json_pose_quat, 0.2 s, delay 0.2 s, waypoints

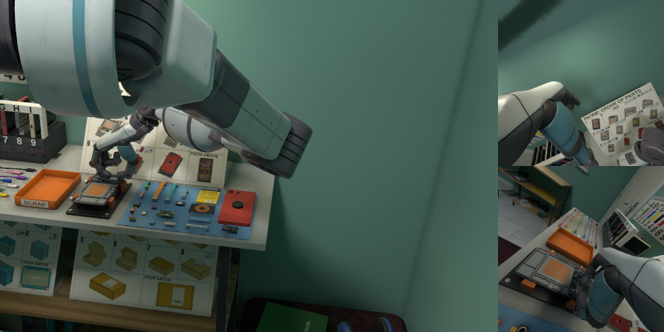R 674 -30 34, 1 0 -100, 19 98 0, 4, tips 24 40 133, 27 74 136, 9 54 81. L 726 -4 509, 0 0 -100, -100 0 0, 119, tips 22 14 152, 30 -130 154, 6 -130 154. Camera -634 -375 707, 91 -1 -42, 2 -100 7
{"right": {"position": [0.674, -0.030, 0.034], "rotation": [0.004, 0.094, 0.996, -0.001], "gripper": 0.004, "thumb": [0.024, 0.040, 0.133], "index": [0.027, 0.074, 0.136], "middle": [0.009, 0.054, 0.081]}, "left": {"position": [0.726, -0.004, 0.509], "rotation": [0.003, 0.707, -0.708, 0.000], "gripper": 0.119, "thumb": [0.022, 0.014, 0.152], "index": [0.030, -0.130, 0.154], "middle": [0.006, -0.130, 0.154]}}

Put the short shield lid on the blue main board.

{"right": {"position": [0.674, -0.030, 0.035], "rotation": [-0.001, 0.095, 0.995, 0.000], "gripper": 0.008, "thumb": [0.024, 0.038, 0.133], "index": [0.027, 0.078, 0.136], "middle": [0.009, 0.055, 0.081]}, "left": {"rotation": [0.001, 0.707, -0.707, 0.000]}}
